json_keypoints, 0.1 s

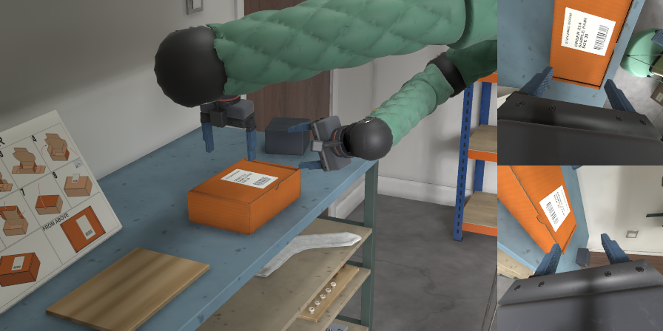R 619 152 164, 95 -7 -30, 31 7 95, 75. L 715 277 170, 6 -13 -99, -98 -20 -3, 98. Base. Camera -385 1430 724, 63 -69 -35, -75 -67 -2
{"right": {"points": [504.5, 160.9, 200.3, 603.9, 149.3, 118.7, 633.2, 155.6, 209.2]}, "left": {"points": [708.1, 292.8, 288.5, 657.5, 265.2, 167.9, 772.8, 289.1, 171.6]}, "base": [0.0, 0.0, 0.000]}

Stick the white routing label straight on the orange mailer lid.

{"right": {"points": [509.5, 143.6, 217.8, 607.8, 131.9, 133.4, 639.1, 138.2, 228.6]}, "left": {"points": [698.7, 341.4, 310.7, 649.5, 306.2, 191.4, 765.0, 329.4, 195.2]}}
